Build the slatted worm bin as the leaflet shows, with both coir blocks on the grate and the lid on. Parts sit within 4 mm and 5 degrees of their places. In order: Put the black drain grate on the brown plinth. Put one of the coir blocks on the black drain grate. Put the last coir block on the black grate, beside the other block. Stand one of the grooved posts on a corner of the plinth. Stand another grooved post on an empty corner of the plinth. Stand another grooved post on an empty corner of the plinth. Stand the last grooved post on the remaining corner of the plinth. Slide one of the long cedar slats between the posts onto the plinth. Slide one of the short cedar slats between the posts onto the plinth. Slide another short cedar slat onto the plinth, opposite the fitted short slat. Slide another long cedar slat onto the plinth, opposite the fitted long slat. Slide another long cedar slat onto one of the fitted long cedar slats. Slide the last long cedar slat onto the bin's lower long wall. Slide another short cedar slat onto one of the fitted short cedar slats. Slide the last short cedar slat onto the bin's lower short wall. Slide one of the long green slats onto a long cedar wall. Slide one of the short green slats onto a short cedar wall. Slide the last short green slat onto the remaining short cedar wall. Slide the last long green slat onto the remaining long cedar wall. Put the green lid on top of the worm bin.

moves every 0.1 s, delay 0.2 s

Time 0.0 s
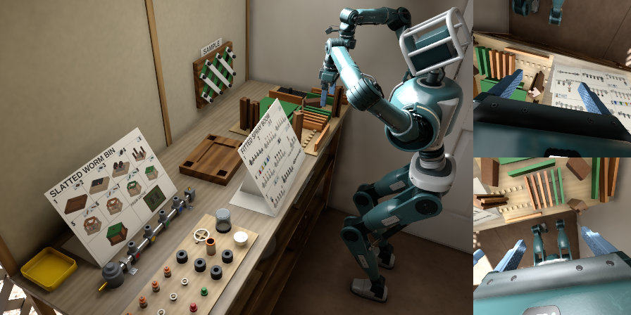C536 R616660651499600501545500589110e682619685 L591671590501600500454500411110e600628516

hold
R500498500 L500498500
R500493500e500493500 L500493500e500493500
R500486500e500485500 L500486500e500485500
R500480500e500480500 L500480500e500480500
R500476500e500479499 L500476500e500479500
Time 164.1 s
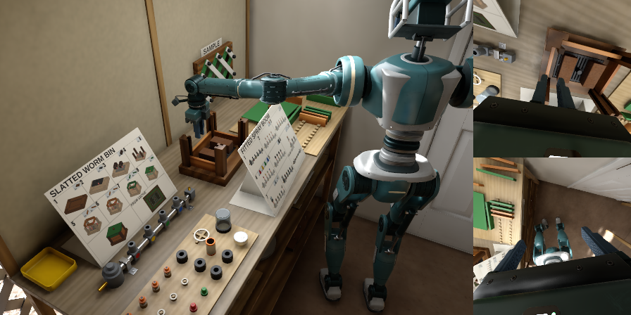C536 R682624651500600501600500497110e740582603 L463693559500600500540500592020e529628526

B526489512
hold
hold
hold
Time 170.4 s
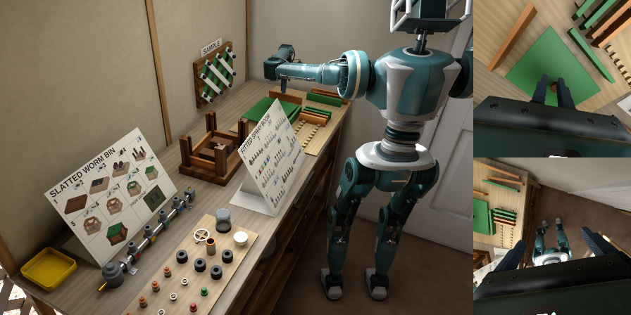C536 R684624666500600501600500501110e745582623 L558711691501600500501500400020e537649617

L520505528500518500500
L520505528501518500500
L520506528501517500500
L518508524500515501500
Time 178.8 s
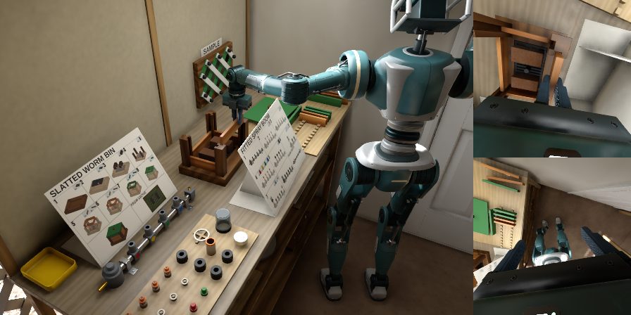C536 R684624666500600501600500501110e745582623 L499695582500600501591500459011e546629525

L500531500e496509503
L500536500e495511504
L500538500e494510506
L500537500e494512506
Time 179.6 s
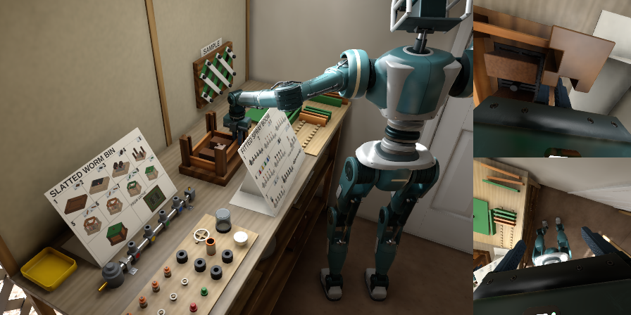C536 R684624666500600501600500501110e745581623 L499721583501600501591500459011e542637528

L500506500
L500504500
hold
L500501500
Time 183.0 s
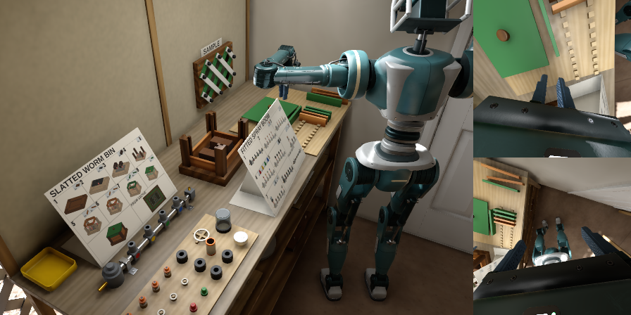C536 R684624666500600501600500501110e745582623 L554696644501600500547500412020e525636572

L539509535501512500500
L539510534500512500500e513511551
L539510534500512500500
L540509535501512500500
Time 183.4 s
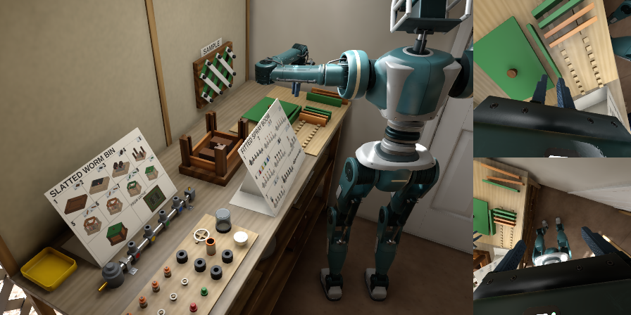C536 R684624666500600501600500501110e745582623 L571700659501600500530500405020e527643594

L541509534501513499500
L540509533500513500500
L540510532500512500500
L541510533501512500500
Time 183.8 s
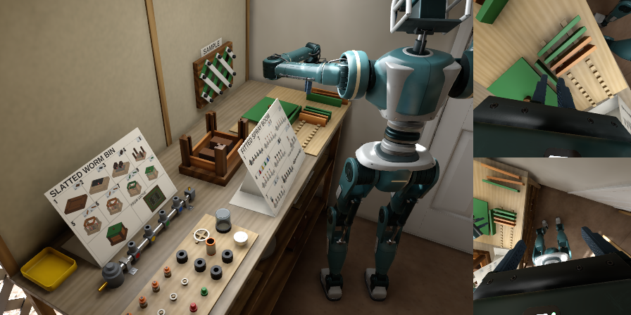C536 R684624666500600501600500501110e745582623 L588704674501600500511500401020e536648616

L541509532501512500500
L541509532501512500500
L541509531501512499500
L542509531501512499500
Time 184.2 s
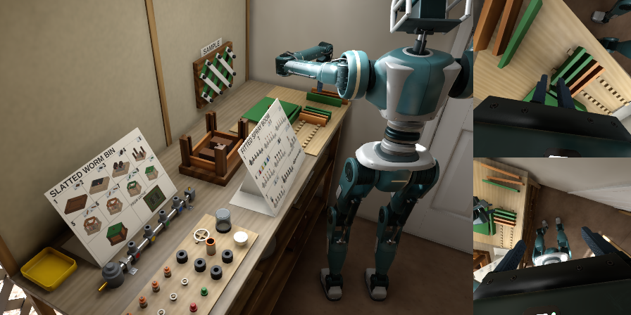C536 R684624666500600501600500501110e745582623 L606709688500600499493499400020e551652634

L542509531500512500500
L542509530500512500500
L540510528501511500500
L535512524501509500500
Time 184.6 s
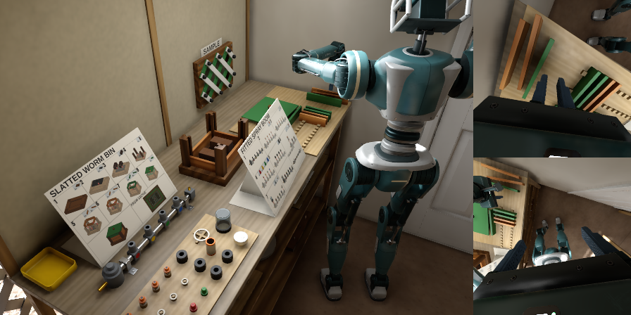C536 R684624666500600501600500501110e745582623 L624713702501600499475499403020e570654646

L525513518501507500500
L513512510501504500500
L504511504
L501511501
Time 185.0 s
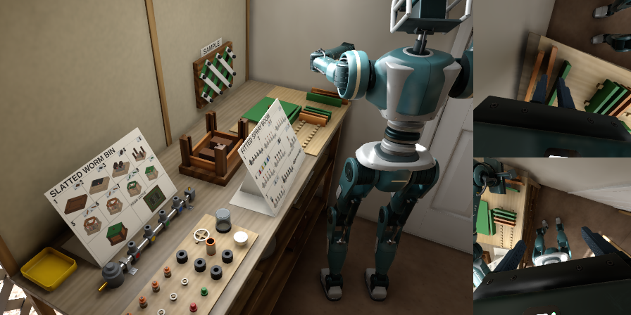C536 R684624666500600501600500501110e745582623 L638718711501600499463499407020e591655652

L500510501
L500508501
L500506500
L500505500
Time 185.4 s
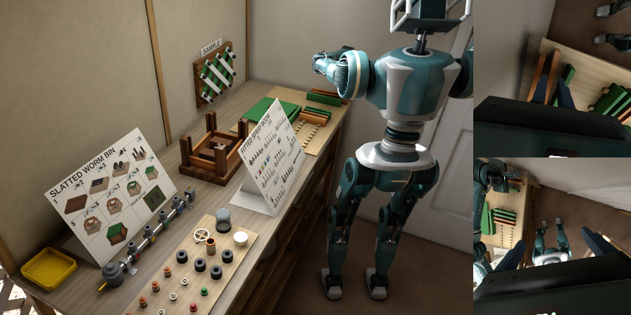C536 R684624666500600501600500501110e745582623 L638723712501600500462500407020e594657652

hold
hold
hold
L500504500500501500500
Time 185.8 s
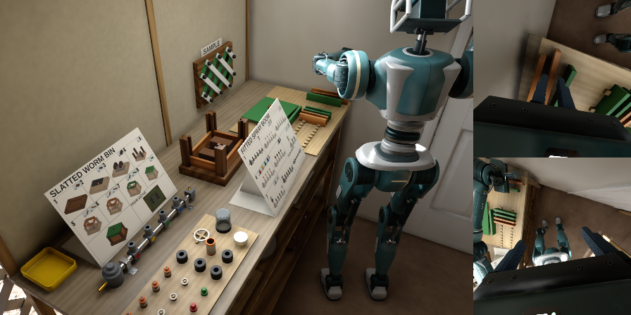C536 R684624666500600501600500501110e745582623 L638724712501600500462500407020e595658652

L500509500
L500514499
L500517500
L500517500
L500515500
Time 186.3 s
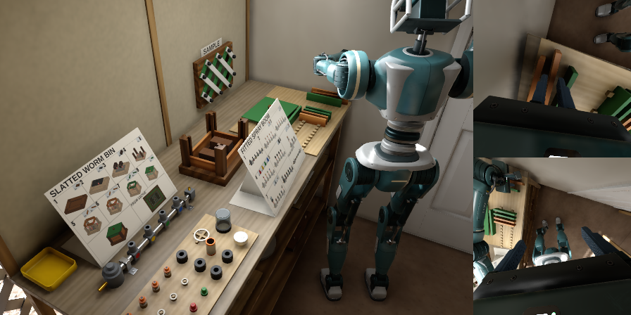C536 R684624666500600501600500501110e745582623 L638728712501600500462500408020e595660652

L500510500
L500506500
L500503500
hold
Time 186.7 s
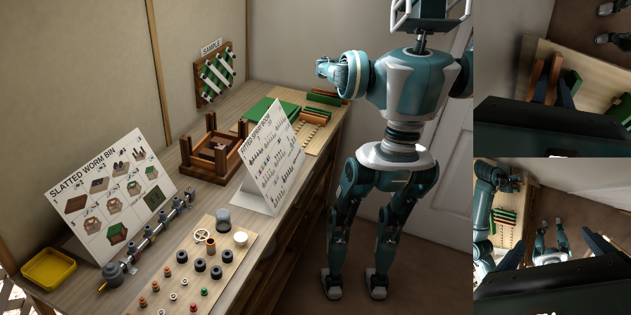C536 R684624666500600501600500501110e745582623 L638734712501600500462500408020e598663651

hold
L500500500500500500480
hold
hold
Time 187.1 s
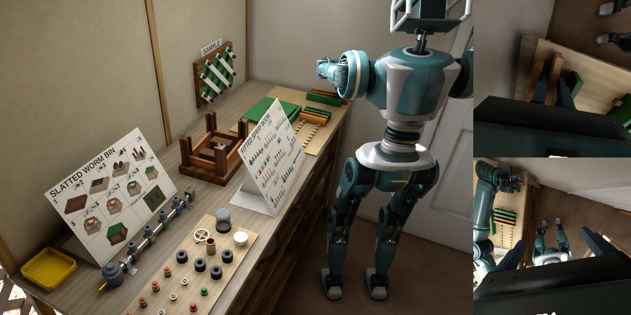C536 R684624666500600501600500501110e745582623 L639735712501600500462500408020e598663651

hold
hold
hold
L500490500
L500478500
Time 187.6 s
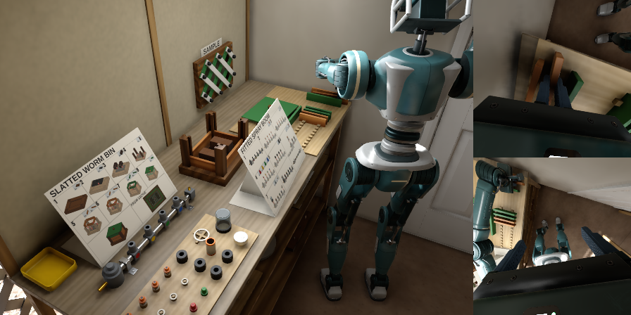C536 R684624666500600501600500501110e745582623 L639735712501600500462500408011e598663651

L499468500
L498464498
L492471493500498500500
L485479486500495500500
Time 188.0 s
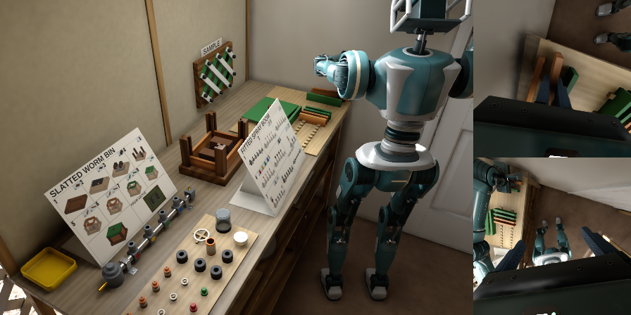C536 R684624666500600501600500501110e745582623 L638727712501600500462500408011e595659652

L475485477499492500500
L467488470499490500500
L463489467500488500500
L462490466499488500500
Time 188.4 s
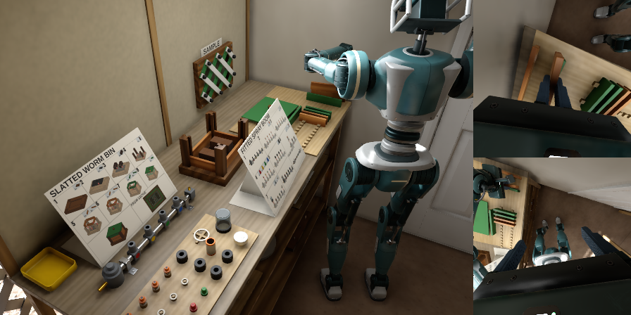C536 R684624666500600501600500501110e745582623 L632716706500600500468500405011e581655650

L462490465499488500500
L462489465499488500500
L463489466499488500500
L463489466499488500500
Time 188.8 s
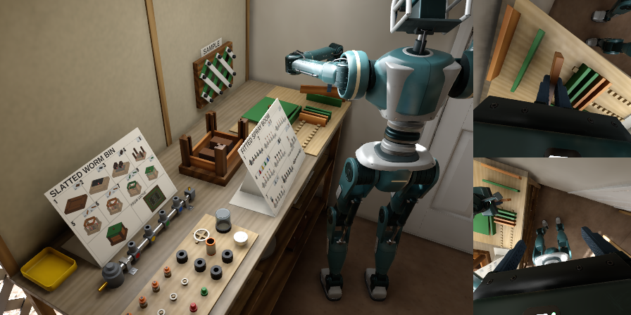C536 R684624666500600501600500501110e745582623 L615711691501600501485501401011e560653640

L463490466499488500500
L463490466499488500500
L462489466499488500500
L462489466499489500500
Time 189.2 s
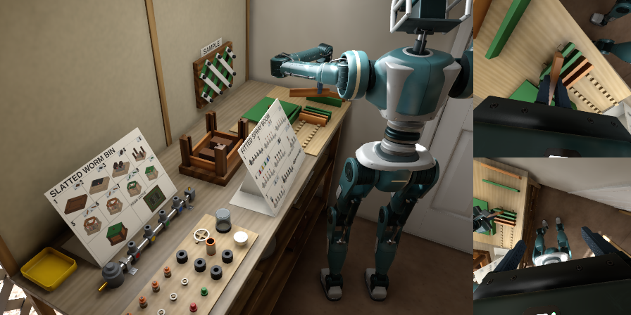C536 R684624666500600501600500501110e745582623 L599706676501600500503500400011e543650626

L462489465499488500500
L463489465499488500500
L463489466500488500500
L463489466500488500500
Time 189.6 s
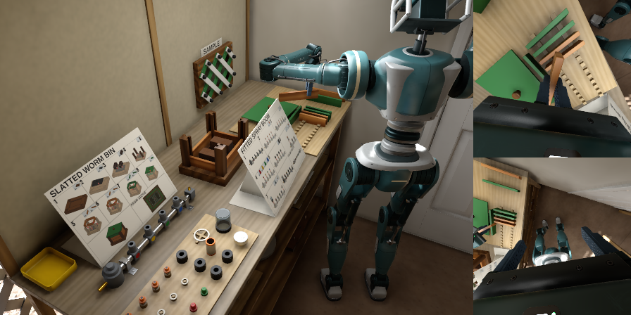C536 R684624666500600501600500501110e745582623 L583701661501600500521500402011e531646606

L463489466499489500500
L463489466499489500500
L462489466499488501500
L463489467500488501500
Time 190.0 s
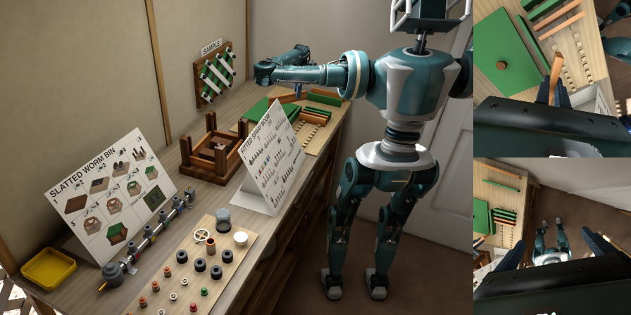C536 R684624666500600501600500501110e745582623 L567697646501600500538500408011e525640583

L463489466500489500500e509490448
L463489466499488500500
L462490466499488500500
L462490466500488500500
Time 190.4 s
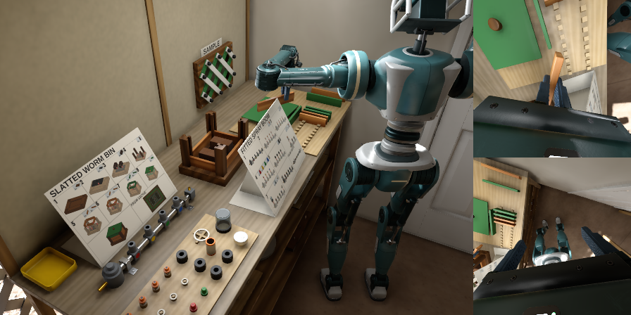C536 R684624666500600501600500501110e745582623 L551692631501600501554500416011e527634559

L463491466500488501500e518495462
L463493466499488501500e517498468
L462494465499488500500e517499472
L461494465500488500500
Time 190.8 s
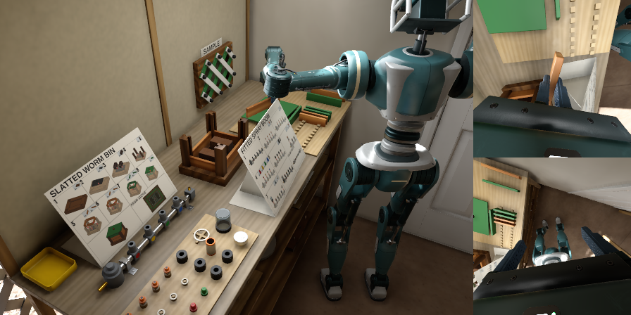C536 R684624666500600501600500501110e745582623 L535687615500600501569500427011e535631540

L462494465500488500500
L462493465500488501500
L462494465499488501500
L464495467499489500500e507500492
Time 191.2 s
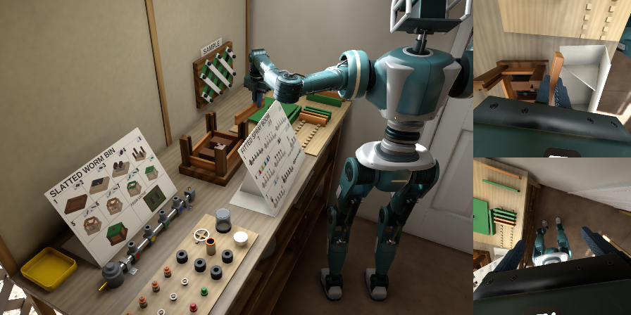C536 R684624666500600501600500501110e745582623 L518685600501600501581500441011e542630529

L469498472500491500500
L476503479500493501500
L486506487499495501500
L494508494
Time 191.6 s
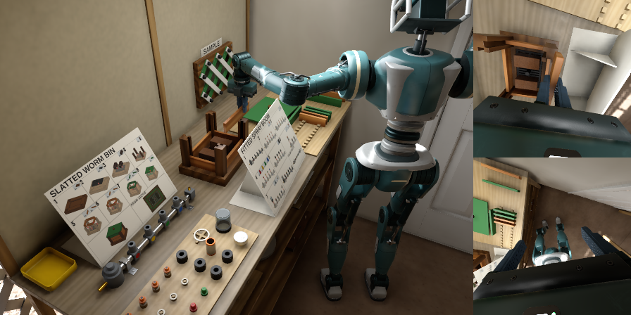C536 R684624666500600501600500501110e745582623 L503683586501600501589499455011e546629525

L498508499
L500509500
L500509500
L500508500
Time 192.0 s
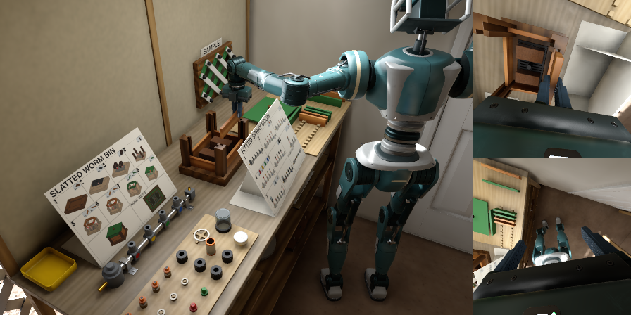C536 R684624666500600501600500501110e745582623 L499686582500600500591500459011e546629524

L500505501
L500502501
L500501500
hold
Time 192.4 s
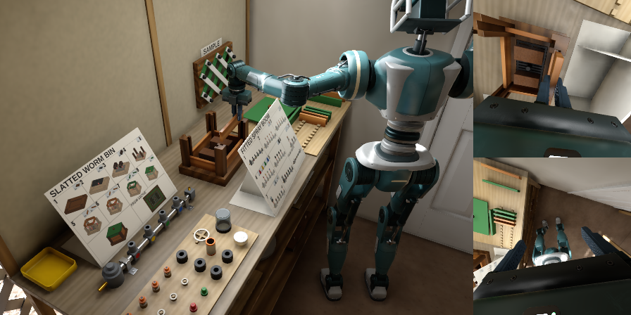C536 R684624666500600501600500501110e745582623 L499689582500600500591500459011e546630524

hold
L500505500
L500509499
L500509499
